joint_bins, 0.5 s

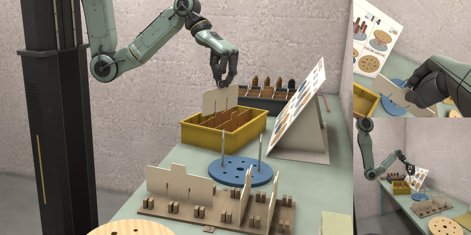R joints -14 -2 134 -19 -96 18, 508 47 259, 4 -6 -100, 97 -23 6, 0, tips 19 46 149, 30 64 150, 8 63 150, -13 52 67. Torso joints 774. Base. Camera 912 -1110 541, -42 85 -31, 90 44 0

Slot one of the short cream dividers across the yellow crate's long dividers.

123 126 131 170 138 78 0 128 128 128 128 128 128 128 128 128 128 128 128 128 128 128 128
